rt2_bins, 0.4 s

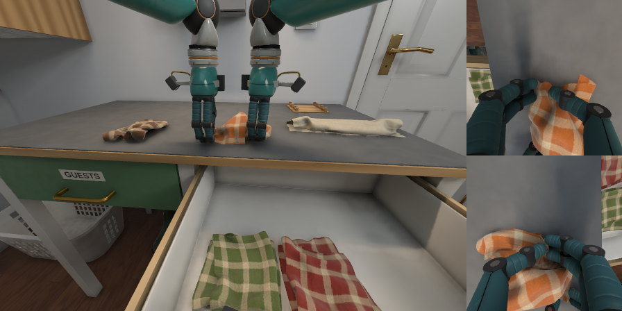R 576 -20 193, -1 1 -100, -98 20 1, 0, tips 0 -6 138, 12 9 142, -12 9 142. L 568 101 193, -1 0 -100, 100 -3 -1, 17, tips 0 16 143, 12 -17 145, -12 -18 144. Base. Head 5 28. Camera 190 8 339, 88 8 -47, 9 -100 0

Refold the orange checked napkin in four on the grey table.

0 131 127 128 128 128 128 255 128 121 133 128 131 131 128 131 131 131 127 129 128 128 128 255 128 125 128 128 132 127 128 132 127 128 128 128 128 128
